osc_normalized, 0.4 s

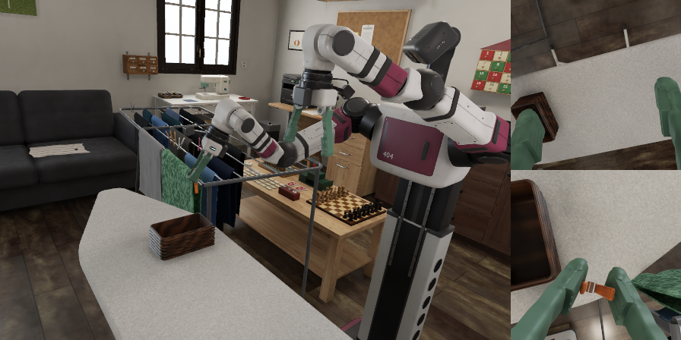R 619 -350 1041, 42 -18 -89, -45 -89 -3, 17. L 527 -14 1218, 0 0 -100, 0 100 0, 100. Camera 1081 482 1413, -60 -72 -34, -79 61 8

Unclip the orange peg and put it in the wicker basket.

[0.209, 0.490, -0.074, -0.071, -0.091, 0.220, 1.00, 0.000, 0.000, 0.000, 0.000, 0.000, 0.000, -1.00]
